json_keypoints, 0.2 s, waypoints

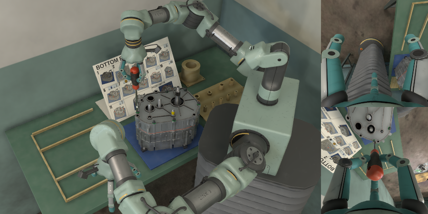R 523 -68 381, 0 1 -100, 0 100 1, 27, tips 0 -20 146, 19 11 146, -20 12 146. L 409 369 312, 0 0 -100, 98 -19 0, 142, tips 0 82 146, 71 -41 147, -71 -41 147. Base. Camera 53 927 1295, 24 -67 -70, -94 -35 0
{"right": {"points": [523.4, -69.0, 500.9, 523.3, -91.9, 380.8, 523.1, -44.9, 381.1], "thumb": [0.0, -19.8, 145.9], "index": [18.6, 11.2, 146.1], "middle": [-19.9, 11.5, 146.3]}, "left": {"points": [408.7, 369.7, 431.7, 488.6, 353.6, 312.0, 329.5, 384.7, 311.4], "thumb": [0.0, 81.7, 146.4], "index": [70.6, -40.9, 146.8], "middle": [-71.4, -41.3, 146.8]}, "base": [0.0, 0.0, 0.000]}

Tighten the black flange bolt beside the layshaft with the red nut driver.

{"right": {"points": [523.0, -68.4, 507.6, 523.8, -84.4, 387.7, 523.4, -52.7, 387.6], "thumb": [-1.0, -13.8, 143.4], "index": [3.5, 6.3, 139.4], "middle": [-2.2, 5.0, 138.8]}, "left": {"points": [408.8, 369.7, 431.8, 488.7, 353.6, 312.2, 329.7, 384.8, 311.5], "thumb": [0.0, 81.7, 146.8], "index": [70.5, -40.8, 146.8], "middle": [-71.1, -40.8, 146.7]}, "base": [0.0, -0.1, 0.000]}
